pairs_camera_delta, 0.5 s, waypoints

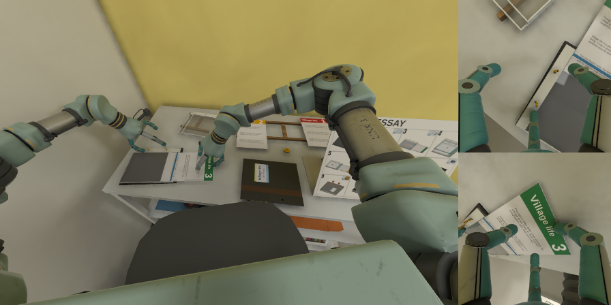R -104 37 640, -44 58 68, 49 80 -36, 68, tips 0 -40 147, 39 24 147, -35 20 146. L -343 -55 691, 37 37 85, 85 24 -47, 120, tips 0 68 147, 59 -34 146, -58 -36 146. Base. Head -8 51. Camera 1337, 0 -63 -78

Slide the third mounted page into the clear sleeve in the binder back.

R: position x=-4 y=+1 z=+1 rotation rx=+0.1 ry=-0.6 rz=+0.3 grip=-8 thumb thumb_x=+0 thumb_y=+0 thumb_z=+0 index index_x=-9 index_y=-8 index_z=-1 middle middle_x=+0 middle_y=+0 middle_z=+0 | L: position x=+1 y=+3 z=+3 rotation rx=+0.0 ry=+0.5 rz=-0.5 grip=+1 thumb thumb_x=+0 thumb_y=+0 thumb_z=+0 index index_x=+1 index_y=+1 index_z=+0 middle middle_x=-3 middle_y=+3 middle_z=+0 | base forward=+0 left=+0 turn_left=+0.0
